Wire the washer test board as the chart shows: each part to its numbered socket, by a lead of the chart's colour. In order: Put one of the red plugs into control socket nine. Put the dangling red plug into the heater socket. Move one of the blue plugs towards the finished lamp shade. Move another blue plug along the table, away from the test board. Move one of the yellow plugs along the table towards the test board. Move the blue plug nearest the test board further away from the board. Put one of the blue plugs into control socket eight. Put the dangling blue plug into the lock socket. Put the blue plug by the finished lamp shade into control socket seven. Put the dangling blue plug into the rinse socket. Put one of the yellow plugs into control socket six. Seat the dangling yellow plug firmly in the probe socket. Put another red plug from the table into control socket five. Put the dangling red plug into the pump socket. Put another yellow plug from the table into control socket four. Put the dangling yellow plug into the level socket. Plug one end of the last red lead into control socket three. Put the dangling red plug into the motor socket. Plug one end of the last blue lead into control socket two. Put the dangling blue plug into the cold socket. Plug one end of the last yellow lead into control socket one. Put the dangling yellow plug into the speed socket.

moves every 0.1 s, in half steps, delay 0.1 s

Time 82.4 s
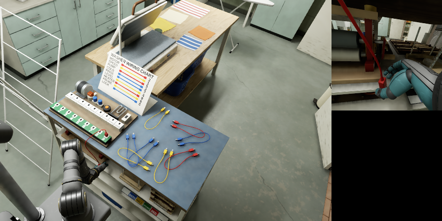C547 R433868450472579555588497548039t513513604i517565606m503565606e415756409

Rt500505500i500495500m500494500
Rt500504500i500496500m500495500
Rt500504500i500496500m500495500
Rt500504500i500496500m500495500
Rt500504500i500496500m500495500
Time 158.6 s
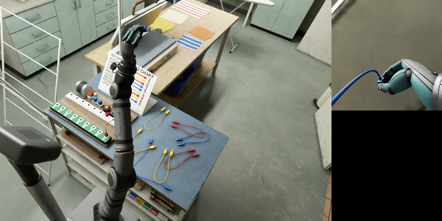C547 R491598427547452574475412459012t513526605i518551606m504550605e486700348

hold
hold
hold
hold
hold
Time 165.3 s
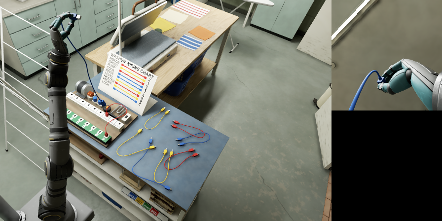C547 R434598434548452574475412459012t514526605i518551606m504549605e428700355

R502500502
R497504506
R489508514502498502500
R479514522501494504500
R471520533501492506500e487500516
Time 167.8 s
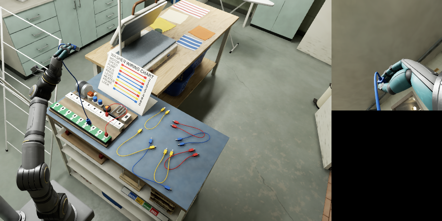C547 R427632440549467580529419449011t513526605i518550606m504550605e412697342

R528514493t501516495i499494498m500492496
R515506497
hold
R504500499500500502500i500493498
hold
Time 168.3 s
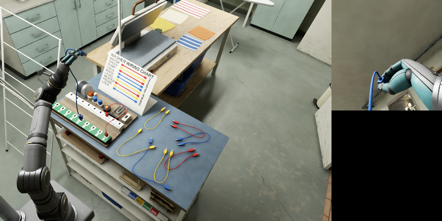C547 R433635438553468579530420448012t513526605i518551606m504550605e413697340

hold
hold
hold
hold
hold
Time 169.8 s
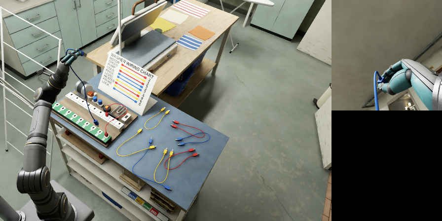C547 R433635438553469579530420448012t514526604i518551606m504550605e413697340

R503610494502492543500
R504636493500490551500t502518494i499491497
R502652490499492557500t502520494i499490497m500491496
R503660486499494559500t502521492i499489496m500490495
R499662484496496560500
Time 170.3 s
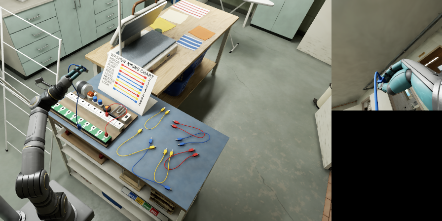C547 R433656437555482582553432449012t514526605i518551606m504550605e413697336

R498664481496498560500t502521492
R496664479494500560500
R494664478495502558500
R492662476493504556500
R491662474493504556500
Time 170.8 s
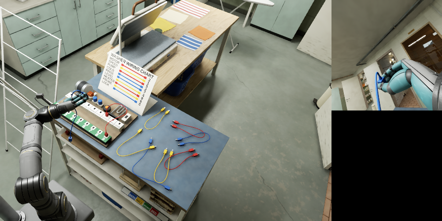C547 R432690433556506583577458452011t514526605i518551606m504550605e414698333

R487660471492506553500
R487660471492508551500
R490656476491508545500
R496652487493508537500t501519494i499486495m499493498
R504644501495506526500
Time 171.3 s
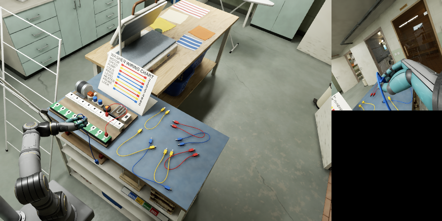C547 R430723427552528580585485450011t514526605i518551606m504550605e414698333

R509638514
R516632523t501520493
R520626532
R522618543
R523612551
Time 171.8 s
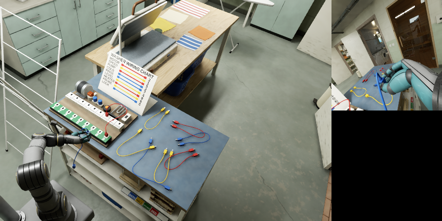C547 R431752430551535578585493447012t513526605i518550606m503550606e410697346

R523602560
R522592563e474534603
R519576571
R514560574
R509544581
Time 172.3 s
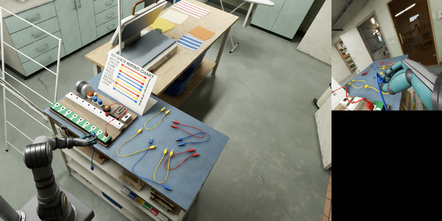C547 R435772441552536578585493447012t513526605i518550606m503550606e406703368

R508532583
R506526585
R502524582
R496522575
R490520563
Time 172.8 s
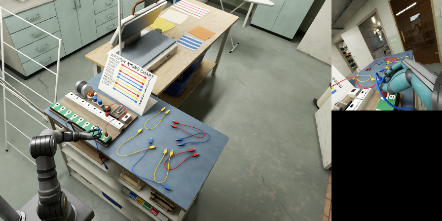C547 R436780458551536578585493447012t513526605i518550606m503550606e403711382

R486516548
R487512536
R489508522t501516495i499490496m501494497
hold
hold
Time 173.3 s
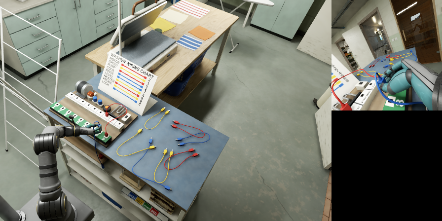C547 R434783468551536578585493447012t512526605i518550606m503550606e402718389

hold
hold
hold
hold
hold
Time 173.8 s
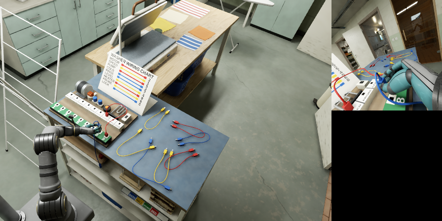C547 R433784469551536578585493448012t512526605i518550606m504550606e401718389

hold
hold
hold
hold
hold
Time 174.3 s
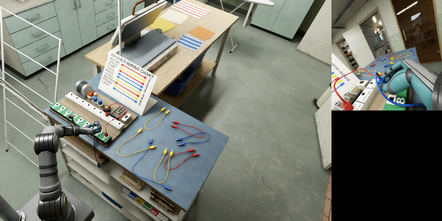C547 R433784469551536578585493448012t512526605i518550606m504550606e401718389

hold
hold
hold
hold
hold
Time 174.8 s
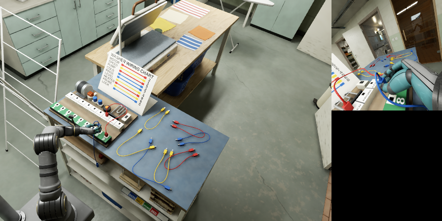C547 R433784469551536578585493448012t512526605i518550606m504550606e401718389

hold
hold
hold
hold
hold
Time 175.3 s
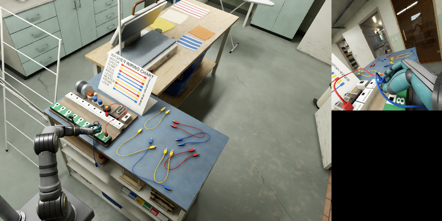C547 R434784469551536578585493448012t512526605i518550606m504550606e401718389

hold
hold
hold
hold
hold
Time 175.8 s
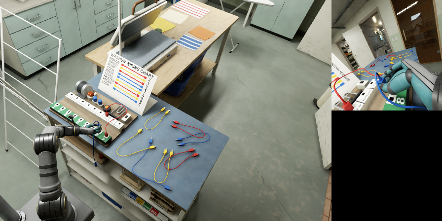C547 R433784469551536578585493448012t512526605i518550606m504550606e401718389

hold
hold
hold
hold
hold
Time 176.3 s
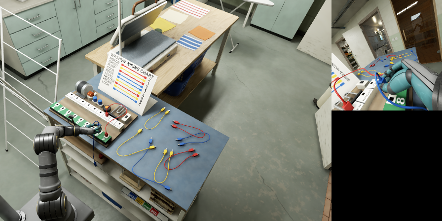C547 R433784469551536578585493448012t512526605i518550606m504550606e401718389

hold
hold
hold
hold
hold
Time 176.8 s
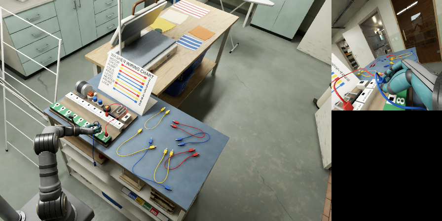C547 R433784469551536578585493448012t512526605i518550606m504550606e401718389

hold
hold
hold
hold
hold
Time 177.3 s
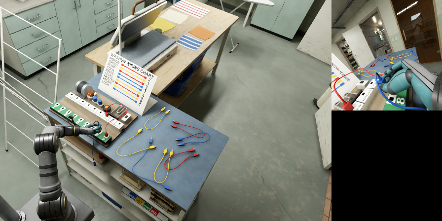C547 R433784469551536578585493448012t512526605i518550606m504550606e401718389

hold
R502510498500502502500
R502520498
R503530496502502502500
R503532496502502502500
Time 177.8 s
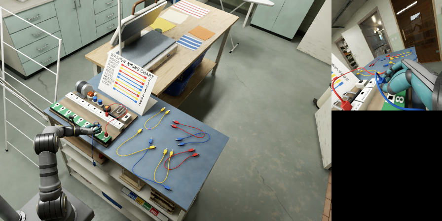C547 R434785469551536578585494447012t512526605i518550606m504550606e401719390

R503528496502502502500
R500524498
R502516498
R502512498
R502510498
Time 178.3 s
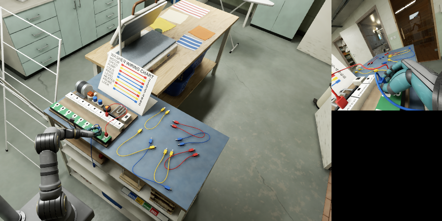C547 R433791468552536578584495446012t512526605i518550606m504550606e401722392

R502508498
hold
R502502500
hold
Rt502519494i499488496m500493497
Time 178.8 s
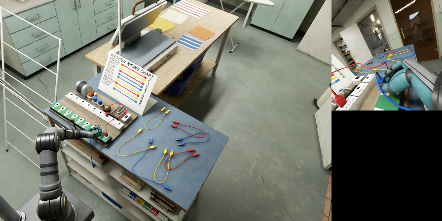C547 R433792468552536578584495446012t513526605i518550606m504550606e401723393

Rt502520493i499487495
Rt502521493m500492497
hold
hold
hold
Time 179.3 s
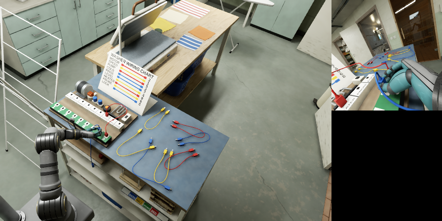C547 R433792468552536578584495446012t513526605i517550606m504550606e401723393

hold
hold
hold
hold
hold
hold
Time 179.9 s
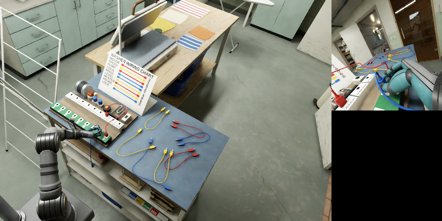C547 R433792468552536578584495446012t513526605i517550606m504550606e401723393

R502508500t502525490i499484493m500491496
R500514502t504535483i499477489m500487494
R499520504t505537480i499475487m500486493
R499522504t505537480
R499524504
R497526506t504537480
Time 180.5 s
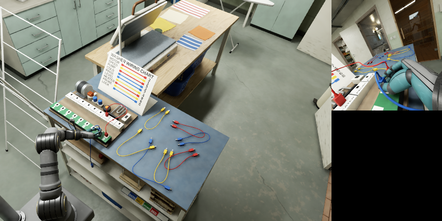C547 R433793468552536578584495446010t514527605i518550606m502550606e400724394

hold
R495516507
R499514506
R501512504
R502510502
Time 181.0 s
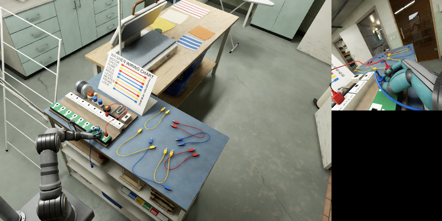C547 R433795468553535577584495446010t515528605i519551606m502550606e400726395

R502504502
R502500500
R504494501
hold
hold
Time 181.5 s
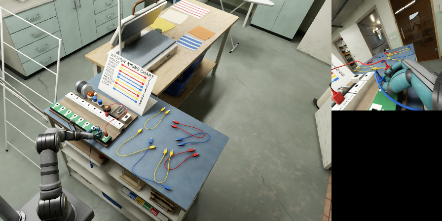C547 R433795468552536578584495446010t514527605i518551606m502550606e400725394

Rt503534482i498475488
Rt502528488i498480492m502488495
R502498498
Rt503532485i496478490m502487494
Rt504537481i492478489m501486493
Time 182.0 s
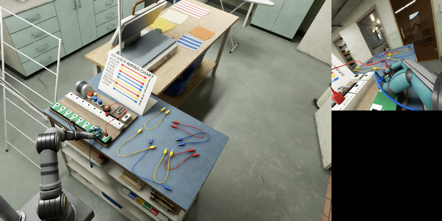C547 R433795468552536577584495446011t513526605i524549606m503550606e400724394

Rt504529487i493484492m501487494
Rt505532485i495480491m502485494
Rt508535483i498477489m503484493
Rt510538479i499475487m503483491
Rm503483491
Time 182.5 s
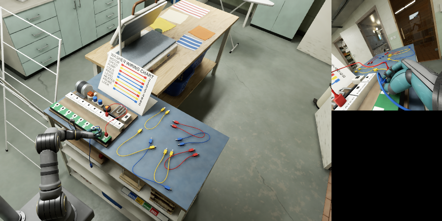C547 R434793468552535578584495446009t509528605i518547606m501550607e400724394

Rt508535482i498478489m503485492
Rt505518493i498492495m502495496
Rt504498499i500507499m502506498
Rt504490500i500513500m501510499
Rt504489500i500513500m501510499
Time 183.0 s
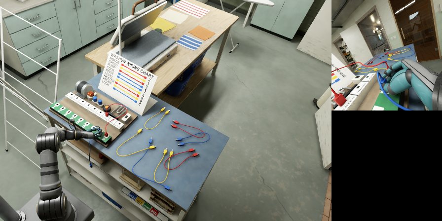C547 R433793469552535578584495446013t511527604i519551604m503554605e400724394

Rt502490500i498510500m501506500
Rt501493500i499503500m500501500
Ri499499500
hold
hold
R499494496t499499500
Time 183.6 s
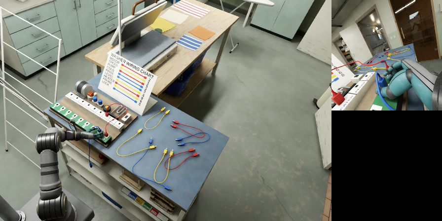C547 R434794468552536577584495446033t514515604i517561605m503561605e400724394

R492488488t499500500
R486476477t499501500
R482464468t499501500
R477450461t499501500
R472440454t499501500
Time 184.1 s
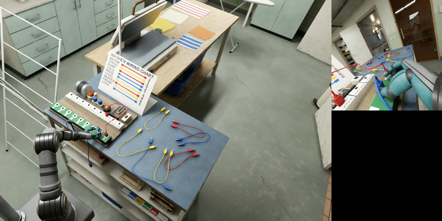C547 R431790465552536578584495446032t513516604i517561605m503561605e400721391

R461442439
R452454423t500501500
R445484416498502502500
R445518418495504505500
R454560434490506508500
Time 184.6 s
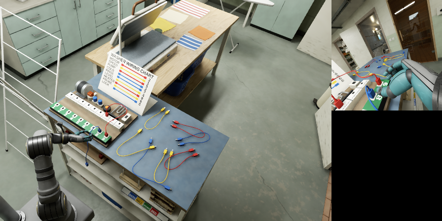C547 R422782451551537578584495446031t512517604i517561605m503561605e399712381

R464600454487506512500
R473632472485506513500
R479650484483506513500
R480658486483506513500
R482662486485504513500
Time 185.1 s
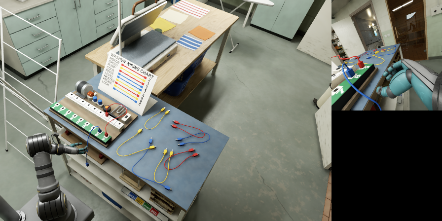C547 R415804443551547572582497443030t512517604i517561605m503561605e395719387

R483662482487500512500e467604555
R481662480487498512500e467608544
R482658478490494510500
R482652478492494511500
R486634479494492511500
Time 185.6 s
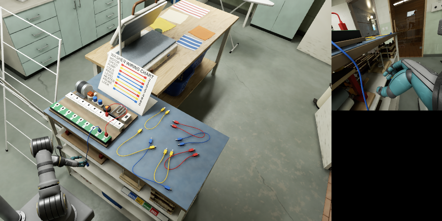C547 R410837440548557567583497444030t512518604i517561605m503561605e388740399

R489608482494494509500
R492578486495494507500
R494550491497496506500
R497530493
R499514496
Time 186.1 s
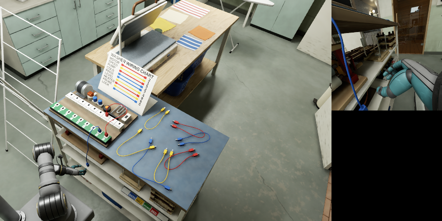C547 R408856437542561567585500447030t512518604i517561605m503561605e385756401

R500506498
hold
hold
hold
R498520520496498501500t500497500i500504500m500504500
R494542542493494503500t500496500m500505500
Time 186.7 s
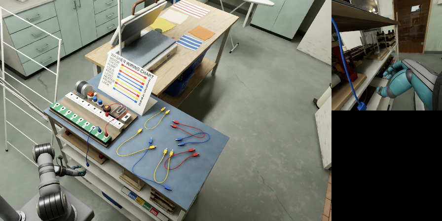C547 R408858436542561567585500447031t512517604i517561605m503561605e385758401

R492566564491492504500
R492574574489492506500i500502500
R496572571
R504564562493494505500
R511552549
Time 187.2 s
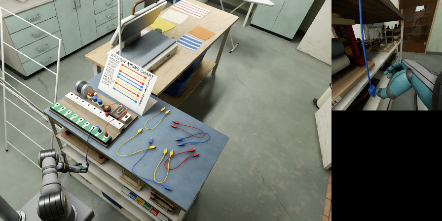C547 R406871449538567564587499450039t512514604i517565605m503565605e387771402

R515540538
R515528527
R512520521
hold
R503506507
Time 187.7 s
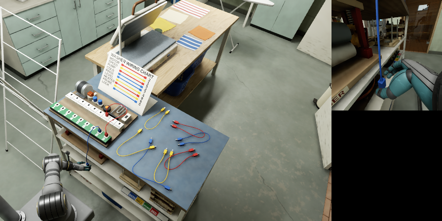C547 R408878456536568564587499452039t512514604i517565605m503565605e390783400

R502502502
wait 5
R500498500
hold
hold
Rt500505500i500495500m500495500
hold
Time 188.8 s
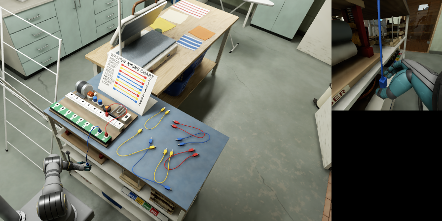C547 R408879456536568564588499452039t512514604i517565605m503565605e390784400

Rt500505500m500495500
Rt500504500i500496500m500495500
Rt500504500i500496500m500495500
Rt500504500i500496500m500495500
Rt500504500i500496500m500495500
